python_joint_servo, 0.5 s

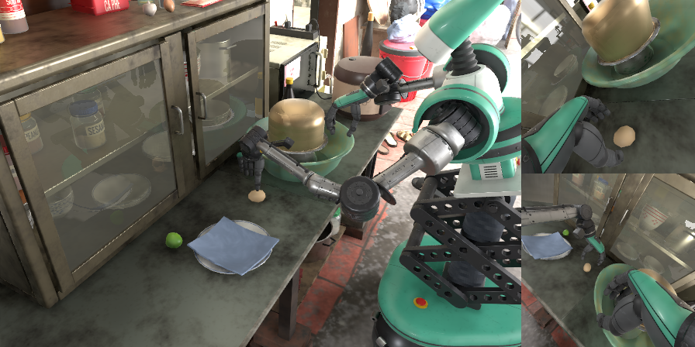R joints 87 6 -64 122 36 -107 76, 430 133 232, 0 19 -98, 96 27 5, 34, tips 15 22 124, 21 72 125, 4 72 125, -13 72 122, -27 74 109. L joints 63 48 -28 82 80 -77 -43, 636 298 83, -2 1 -100, -58 82 2, 68, tips 15 -5 124, 21 -88 125, 4 -88 125, -13 -89 122, -28 -91 109. Torso joints 72. Camera 68 1288 841, 41 -73 -54, -87 -49 0
right.servo_j([1.525, 0.098, -1.116, 2.133, 0.629, -1.866, 1.331])
right.gripper.move(0.034)
right.move_thumb(0.015, 0.022, 0.124)
right.move_index(0.021, 0.072, 0.125)
right.move_middle(0.004, 0.072, 0.125)
right.move_ring(-0.013, 0.072, 0.122)
right.move_little(-0.027, 0.074, 0.109)
left.servo_j([1.098, 0.845, -0.483, 1.427, 1.402, -1.348, -0.748])
left.gripper.move(0.068)
left.move_thumb(0.015, -0.005, 0.124)
left.move_index(0.021, -0.088, 0.125)
left.move_middle(0.004, -0.088, 0.125)
left.move_ring(-0.013, -0.089, 0.122)
left.move_little(-0.028, -0.091, 0.109)
torso.move(0.072)

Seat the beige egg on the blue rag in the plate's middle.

right.servo_j([1.451, 0.004, -1.028, 2.146, 0.519, -1.978, 1.230])
right.gripper.move(0.035)
right.move_little(-0.028, 0.073, 0.109)
left.servo_j([1.086, 0.824, -0.382, 1.478, 1.361, -1.411, -0.729])
left.move_thumb(0.015, -0.006, 0.124)
left.move_index(0.021, -0.089, 0.125)
torso.move(0.058)
